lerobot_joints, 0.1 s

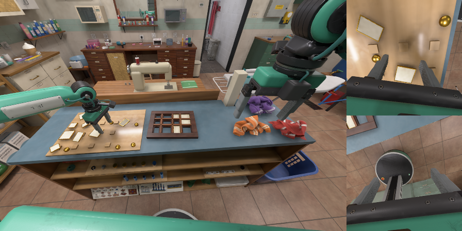R joints 120 54 -83 126 -56 104 -103, 385 -217 315, 0 0 -100, 0 -100 0, 110. L joints 107 69 -112 112 -87 81 -54, 515 389 73, 1 -1 -100, -99 10 -1, 67. Torso joints 596. Base. Camera 137 6 531, 72 5 -69, 6 -100 0
{"right_j1.pos": 120.0, "right_j2.pos": 54.0, "right_j3.pos": -82.6, "right_j4.pos": 125.8, "right_j5.pos": -56.4, "right_j6.pos": 104.0, "right_j7.pos": -102.7, "right_grip.pos": 100, "left_j1.pos": 107.0, "left_j2.pos": 69.3, "left_j3.pos": -112.5, "left_j4.pos": 112.4, "left_j5.pos": -87.1, "left_j6.pos": 81.2, "left_j7.pos": -54.1, "left_grip.pos": 60, "t1.pos": 595.8, "forward.pos": 0.0, "left.pos": 0.0, "turn_left.pos": 0.0}

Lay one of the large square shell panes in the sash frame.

{"right_j1.pos": 120.0, "right_j2.pos": 54.0, "right_j3.pos": -82.6, "right_j4.pos": 125.8, "right_j5.pos": -56.4, "right_j6.pos": 104.1, "right_j7.pos": -102.7, "right_grip.pos": 100, "left_j1.pos": 107.1, "left_j2.pos": 73.8, "left_j3.pos": -112.9, "left_j4.pos": 110.6, "left_j5.pos": -88.3, "left_j6.pos": 82.1, "left_j7.pos": -61.4, "left_grip.pos": 60, "t1.pos": 595.7, "forward.pos": 0.0, "left.pos": 0.1, "turn_left.pos": 0.0}
